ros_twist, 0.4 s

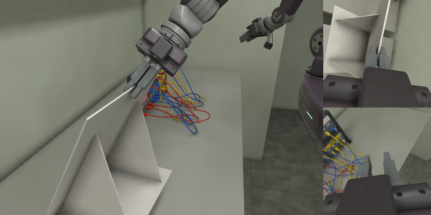R 317 -525 354, 55 -65 -52, -76 -65 0, 27. L 546 289 376, 51 48 -72, 82 -3 57, 7. Base. Camera 349 751 563, 26 -87 -41, -96 -28 -1

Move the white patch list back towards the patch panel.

right_twist: {linear: {x: 0.000, y: 0.000, z: 0.000}, angular: {x: 0.00, y: 0.00, z: 0.00}}
right_gripper: {position: 0.027}
left_twist: {linear: {x: 0.037, y: -0.173, z: -0.001}, angular: {x: 0.00, y: 0.00, z: 0.00}}
left_gripper: {position: 0.000}
cmd_vel: {linear: {x: 0.000, y: 0.000}, angular: {z: 0.000}}
